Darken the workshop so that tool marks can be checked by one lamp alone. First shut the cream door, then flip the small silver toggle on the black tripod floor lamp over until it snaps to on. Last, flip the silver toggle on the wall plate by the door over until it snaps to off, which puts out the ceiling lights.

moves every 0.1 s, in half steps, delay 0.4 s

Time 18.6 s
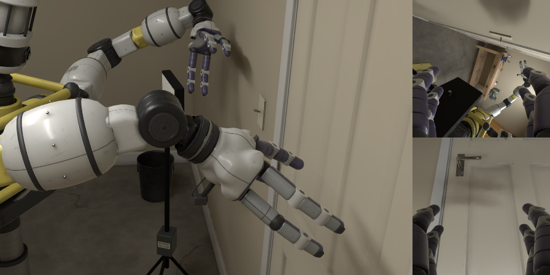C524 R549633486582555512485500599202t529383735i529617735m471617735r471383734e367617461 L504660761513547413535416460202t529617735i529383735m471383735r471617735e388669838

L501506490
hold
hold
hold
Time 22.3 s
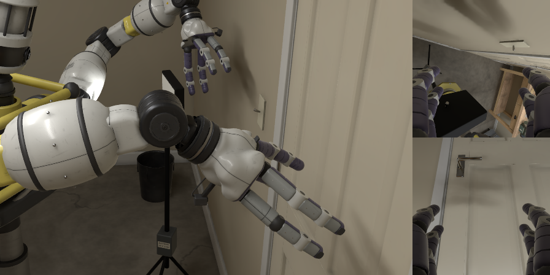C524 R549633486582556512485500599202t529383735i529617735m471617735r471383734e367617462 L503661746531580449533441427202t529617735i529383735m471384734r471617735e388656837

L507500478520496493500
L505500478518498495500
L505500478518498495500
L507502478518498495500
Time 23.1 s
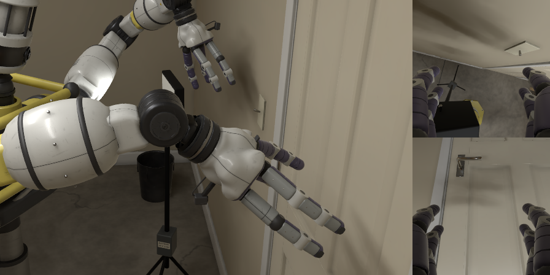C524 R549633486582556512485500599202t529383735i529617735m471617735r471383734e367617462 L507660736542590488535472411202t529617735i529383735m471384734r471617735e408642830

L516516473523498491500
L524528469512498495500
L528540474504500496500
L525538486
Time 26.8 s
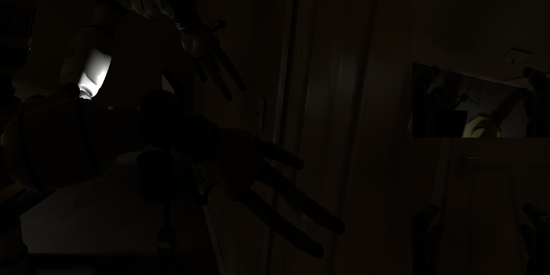C524 R549633486582556512485500599202t529383735i529617735m471617735r471383734e367617462 L513653726548586515537495407202t530617734i529383735m471384734r471617735e406601808

hold
hold
hold
hold
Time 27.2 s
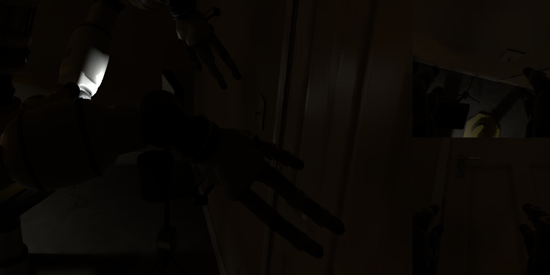C524 R549633486582556512485500599202t529383735i529617735m471617735r471383734e367617462 L509644725548586515537496407202t530617734i529383735m471384734r471617735e403598806

hold
hold
hold
hold
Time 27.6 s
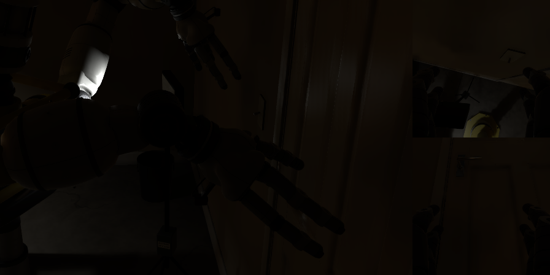C524 R549633486582556512485500599202t529383735i529617735m471617735r471383734e367617462 L509644725548587515537496407202t530617734i529383735m471384734r471617735e403597806

hold
hold
hold
hold
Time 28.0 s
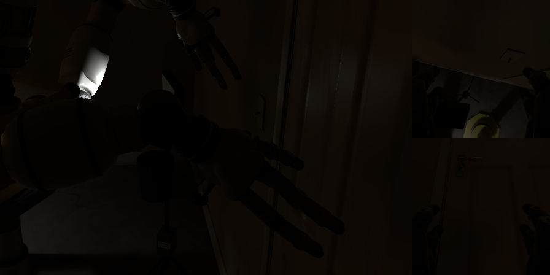C524 R549633486582556512485500599202t529383735i529617735m471617735r471383734e367617462 L509644725548587515537496407202t530617734i529383735m471384734r471617735e403597806

done
